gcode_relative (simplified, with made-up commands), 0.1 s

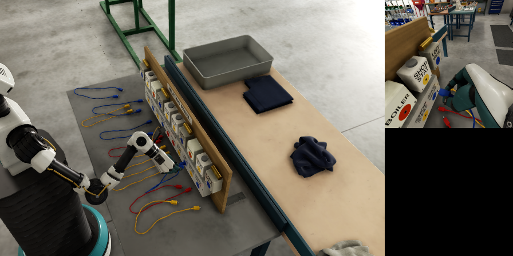R 507 -533 214, 62 -17 -77, -27 -96 0, 3, tips 12 33 124, 16 58 126, 7 45 63, -10 43 56, -22 42 51. Base. Camera -140 -1274 1506, 48 50 -72, 75 -66 4

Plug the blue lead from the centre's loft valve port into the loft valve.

G91 G1 X-3.2 Y-11.0 Z-1.1 A-0.2 B-0.5 C-0.3 S0.0
